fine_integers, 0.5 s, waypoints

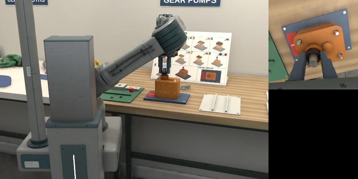R 339 -325 128, 0 0 -100, -46 -89 0, 27. Camera -1068 -212 492, 95 2 -31, 2 -100 -1
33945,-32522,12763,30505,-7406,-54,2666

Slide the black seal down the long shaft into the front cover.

33916,-32490,11605,30538,-7430,-113,0
